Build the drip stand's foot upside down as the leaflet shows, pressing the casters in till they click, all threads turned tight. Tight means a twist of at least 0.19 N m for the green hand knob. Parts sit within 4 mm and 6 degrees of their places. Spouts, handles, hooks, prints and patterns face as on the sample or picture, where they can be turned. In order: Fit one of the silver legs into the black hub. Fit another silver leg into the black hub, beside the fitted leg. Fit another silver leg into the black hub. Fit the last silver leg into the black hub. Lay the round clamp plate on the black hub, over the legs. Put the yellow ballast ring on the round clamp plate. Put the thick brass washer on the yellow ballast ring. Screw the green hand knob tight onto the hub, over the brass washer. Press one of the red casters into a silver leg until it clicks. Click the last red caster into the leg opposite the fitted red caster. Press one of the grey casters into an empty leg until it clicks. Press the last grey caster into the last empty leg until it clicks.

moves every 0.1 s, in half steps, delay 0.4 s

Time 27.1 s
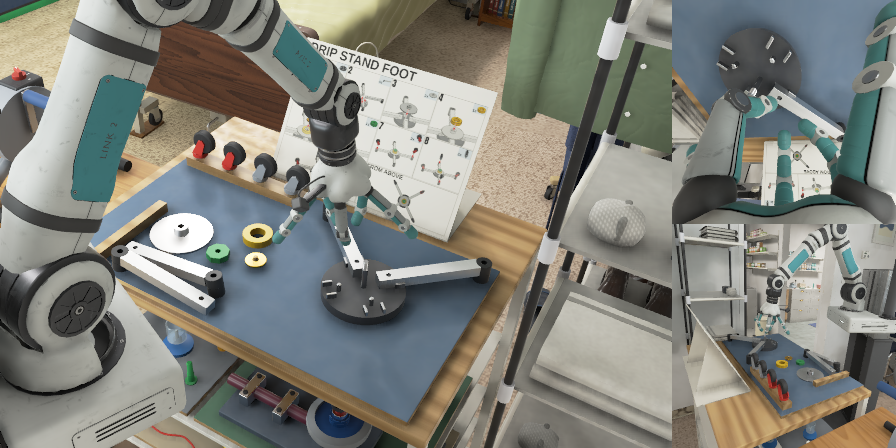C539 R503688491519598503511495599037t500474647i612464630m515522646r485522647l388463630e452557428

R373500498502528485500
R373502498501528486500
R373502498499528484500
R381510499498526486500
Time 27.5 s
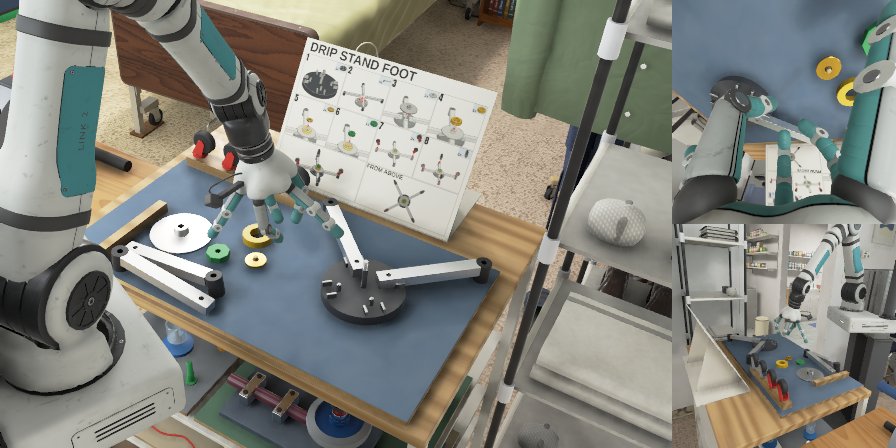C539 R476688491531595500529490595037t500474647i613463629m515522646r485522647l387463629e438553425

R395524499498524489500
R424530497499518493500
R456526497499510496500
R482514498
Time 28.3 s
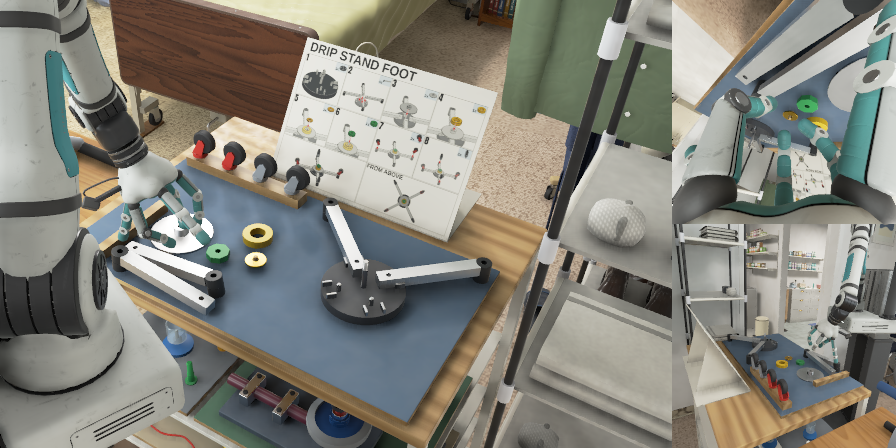C539 R442694491545589489550485585037t500474647i613463629m515522646r485522647l387463629e422557436

R502504496
R500512494501500501500
R502524496
R500532497
R500528497i501500499
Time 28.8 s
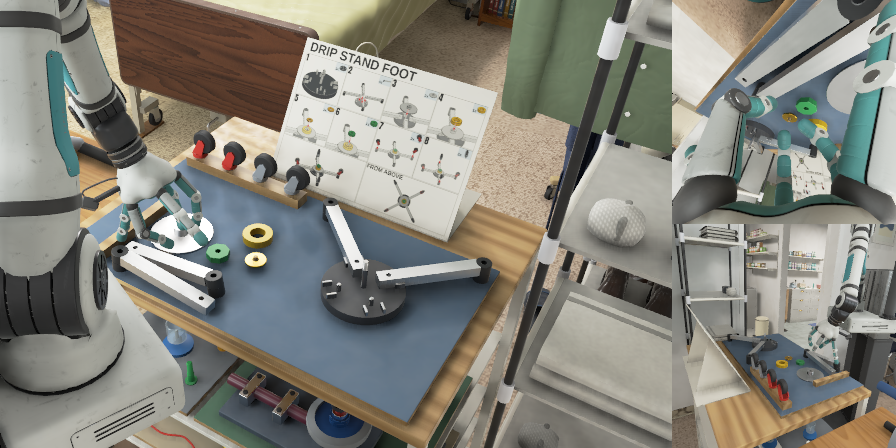C539 R442695491544589488551486585037t500474647i613463629m515522646r485522647l387463629e422558437

R499516499i499500500
R501508499
R503504500i501500499
R504502504i502500498
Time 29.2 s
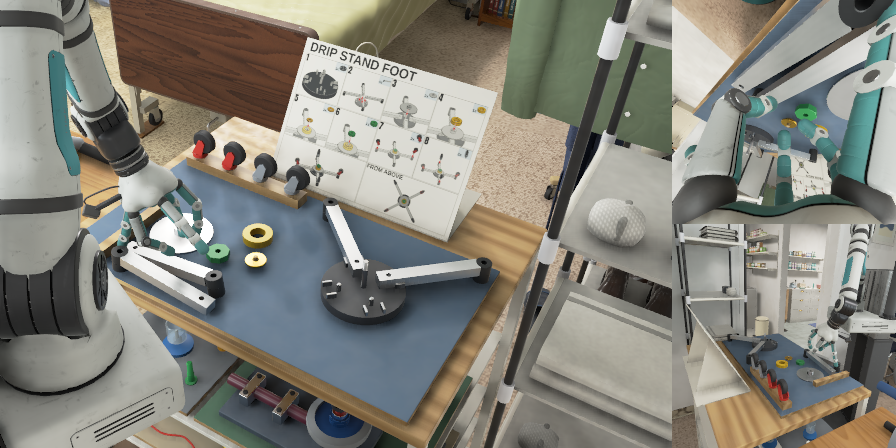C539 R442700491544589489551486585037t500474647i613463629m515522646r485522647l387463629e422560441

R504504507
R507506510
R509510513i504500497
R509508513
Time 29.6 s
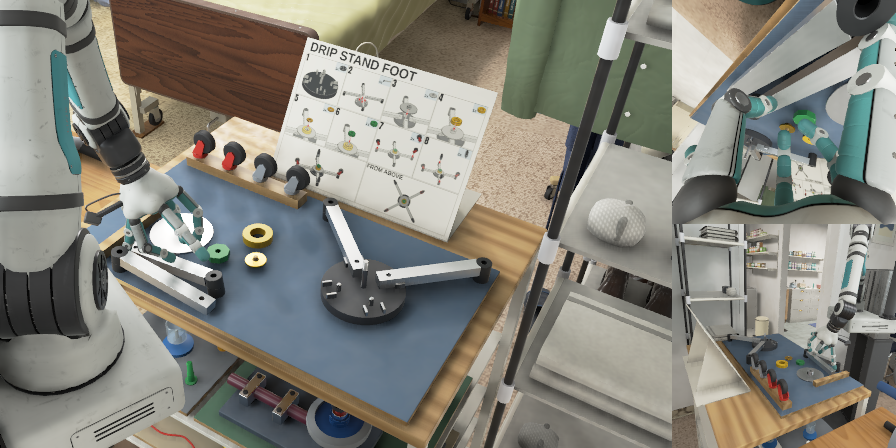C539 R442702491543589489551486585037t500474647i610464632m515522646r485522647l387463629e422561442

R508506509i504499496
Ri504499496
Ri504499496
R500498500i505499494
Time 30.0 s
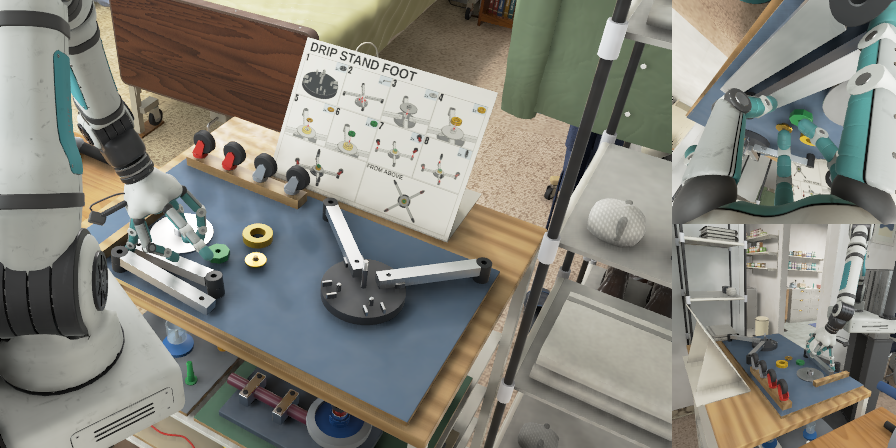C539 R443704494543589489551486585037t500474647i610464632m515522646r485522647l387463629e422563445

Ri505499494
R500498497500502500500i504500496
R500490497498502504500i503500497
R501482499498504513500
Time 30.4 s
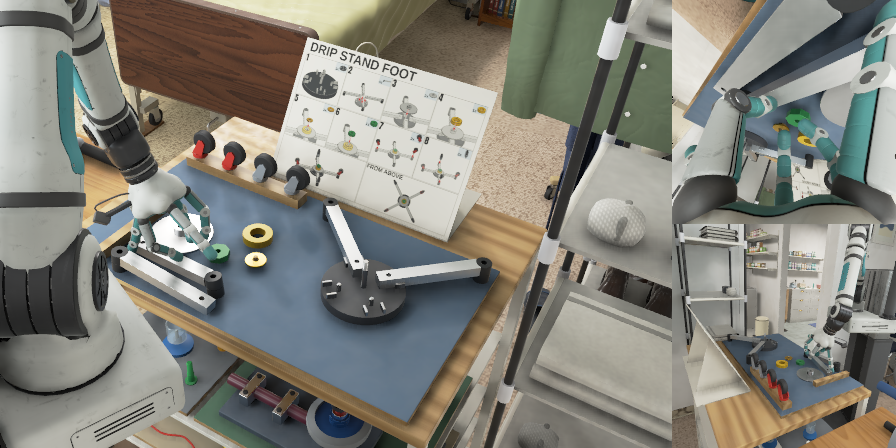C539 R444704495543589489551486585037t500474647i613463629m515522646r485522647l387463629e422563446

R501478499493508528500i502500498
R503480497489512543500i501499499
R503486497485514552500
R501494499485514552500i501499499
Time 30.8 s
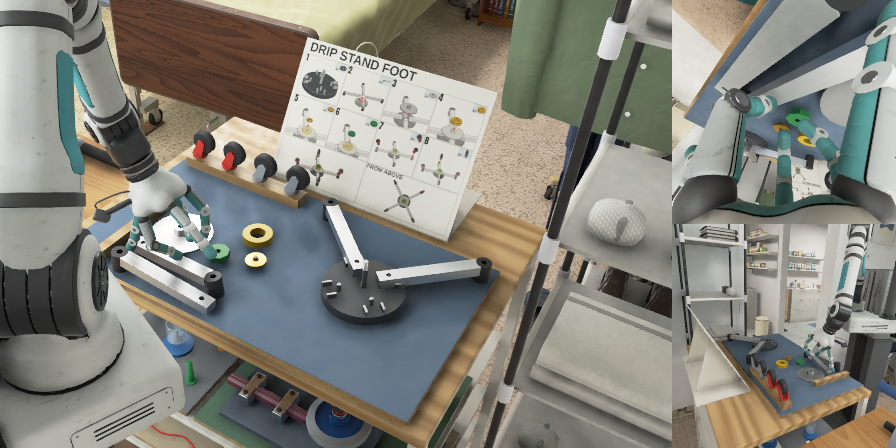C539 R444703495540591487552489584037t500474647i613463629m515522646r485522647l387463629e424562444

R500498500490510536500i499500500
R500500500495504521500
hold
R499498496500500503500
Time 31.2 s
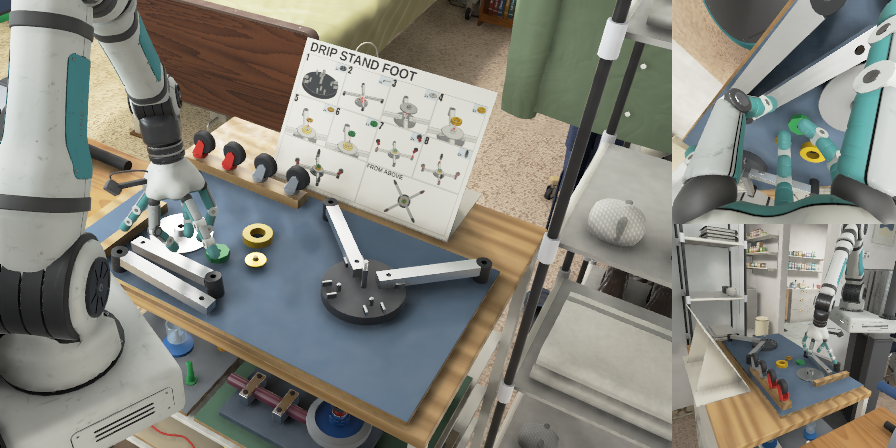C539 R443700494505597476559516579037t500474647i614463628m515522646r485522647l387463629e433562443

Rt500499500i501500500
Ri500500501
R502500496i500500501
R503502492501500499500
